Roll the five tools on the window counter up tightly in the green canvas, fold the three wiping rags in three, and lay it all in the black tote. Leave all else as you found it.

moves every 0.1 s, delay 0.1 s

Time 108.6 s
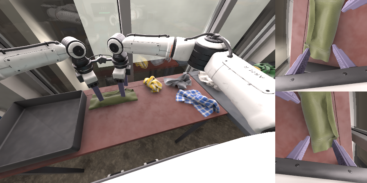C548 R482604341499600501508499600075e554534315 L446604332500600502553501415075e399530273 E486549

R497500492499485500505 L506500495499515500505
R497499492499485499500 L506499495500515500500
R497501492499486499500 L506501494499515500500
R498500496500491500500 L504500497499509500500
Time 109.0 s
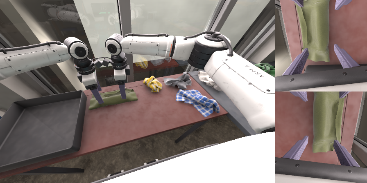C548 R481603337500600500484500599085e553533315 L449603329500600501532501405085e399529273 E486549

R500500499
hold
hold
R499508501500500500496 L500508502500500500496
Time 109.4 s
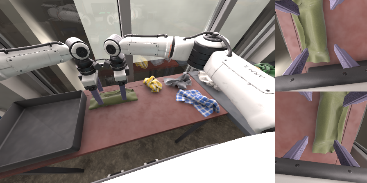C548 R480603336500600500476500597085e553533315 L450603329500600500524500403085e400530273 E486549

R498516502500500500494 L501516503500500500494
R498518502 L501518503
R498516502500500500493 L501516502
R499514500 L501514501
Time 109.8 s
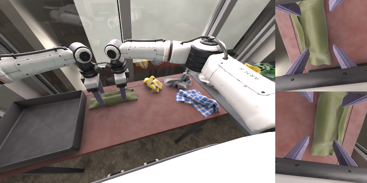C548 R480609337500600500476500597079e552536315 L451609329500600499524499403079e401532274 E486549

R499513500 L500513500
R500512500 L499513500
R500512500 L499512500
R500511500 L500510500500500500497e501501501
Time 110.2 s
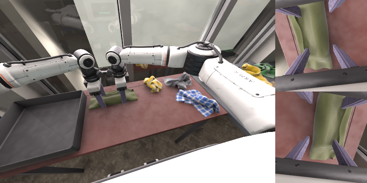C548 R480615337500600500476501597077e551539315 L451615330500600500524500403079e401536275 E486549

R500509500 L501509500500500500497
R500506500 L500506500500500500497
R500504500 L500505500500500500497
L500502500500500500497
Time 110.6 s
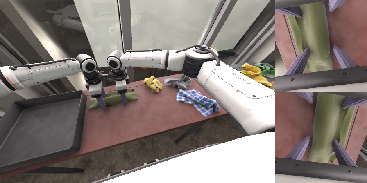C548 R480619337500600499476501597077e551541315 L451619330500600500524500403079e402537275 E486549

hold
R500500500500500500494 L500500500500500500494
hold
L500500500500500500494
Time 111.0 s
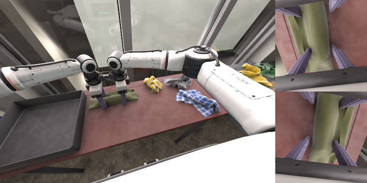C548 R480619337500600500476500597077e551541315 L451619330500600500524500403070e402537275 E486549

hold
R500500500500500500494 L500500500500500500494
R500500500500500500494
R500500500500500500494 L500500500500500500494
